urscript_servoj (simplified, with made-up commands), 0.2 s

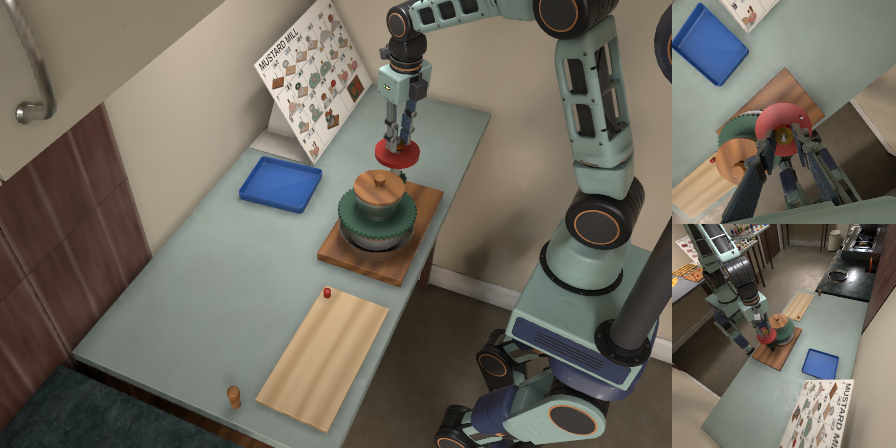R joints -1 18 -17 105 6 57 -1, 474 -108 221, 1 -1 -100, -31 -95 0, 29. Torso joints 374. Base. Camera 12 888 1070, 37 -59 -72, -85 -53 0
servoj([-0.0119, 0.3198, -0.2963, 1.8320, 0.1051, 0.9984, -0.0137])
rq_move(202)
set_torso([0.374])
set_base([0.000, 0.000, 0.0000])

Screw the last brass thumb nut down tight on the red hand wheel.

servoj([-0.0810, 0.3244, -0.3805, 1.8366, 0.1397, 0.9953, 0.4538])
rq_move(254)
set_base([0.000, 0.000, 0.0001])
